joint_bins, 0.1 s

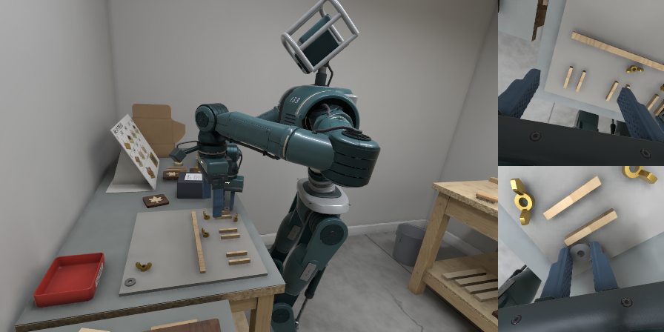R joints 64 2 -92 95 -116 90 7, 330 79 28, 0 0 -100, 100 -7 0, 22. L joints 66 84 -60 119 -89 97 56, 354 385 196, -2 0 -100, 36 -93 -1, 92. Torso joints 471. Base. Camera 289 981 498, -3 -95 -32, -100 1 7

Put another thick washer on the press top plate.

131 128 131 131 132 132 129 29 128 128 128 128 128 128 128 214 128 128 128 128
